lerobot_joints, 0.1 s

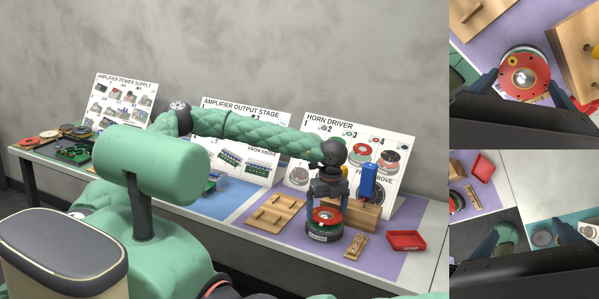R joints 155 65 -132 102 -64 103 -150, 644 -513 336, 0 0 -100, 0 -100 0, 110. L joints 106 16 -100 96 -76 83 -55, 735 -121 79, 0 0 -100, 75 -67 0, 103. Torso joints 453. Camera -435 -539 828, 75 52 -40, 57 -82 0
{"right_j1.pos": 154.5, "right_j2.pos": 65.3, "right_j3.pos": -132.2, "right_j4.pos": 102.0, "right_j5.pos": -63.7, "right_j6.pos": 103.2, "right_j7.pos": -149.7, "right_grip.pos": 100, "left_j1.pos": 106.3, "left_j2.pos": 16.4, "left_j3.pos": -100.3, "left_j4.pos": 95.9, "left_j5.pos": -75.5, "left_j6.pos": 82.6, "left_j7.pos": -54.6, "left_grip.pos": 93, "t1.pos": 453.5}

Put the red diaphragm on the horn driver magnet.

{"right_j1.pos": 154.5, "right_j2.pos": 65.3, "right_j3.pos": -132.2, "right_j4.pos": 102.0, "right_j5.pos": -63.7, "right_j6.pos": 103.2, "right_j7.pos": -149.7, "right_grip.pos": 100, "left_j1.pos": 106.0, "left_j2.pos": 16.4, "left_j3.pos": -100.5, "left_j4.pos": 96.0, "left_j5.pos": -75.8, "left_j6.pos": 82.4, "left_j7.pos": -54.5, "left_grip.pos": 87, "t1.pos": 453.5}
